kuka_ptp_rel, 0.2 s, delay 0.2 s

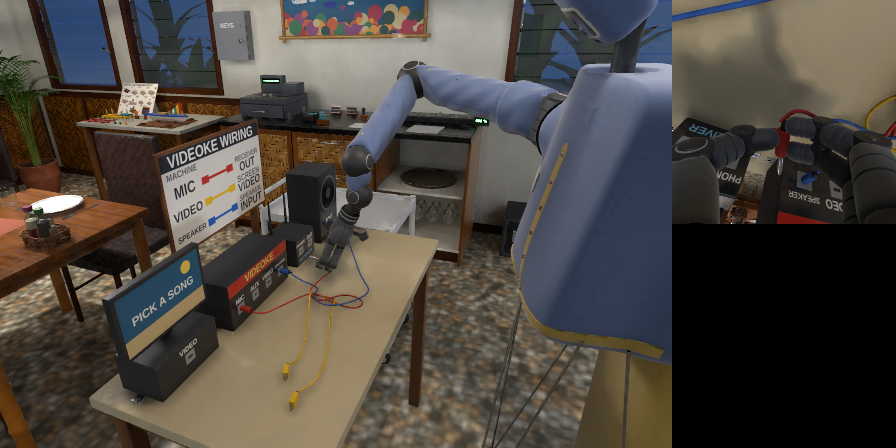R joints 101 50 -123 126 -58 -34 59, 692 -267 52, 44 -1 -90, -16 98 -9, 6, tips 0 -16 158, 15 10 159, -15 13 160. Torso joints 683. Base. Camera 352 916 747, 22 -88 -42, -97 -23 -3

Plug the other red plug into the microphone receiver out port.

PTP_REL {A1 0.06, A2 2.07, A3 0.67, A4 -5.50, A5 -3.23, A6 9.69, A7 0.76}
GRIP(0.0)
SET_torso({t1 0.9})
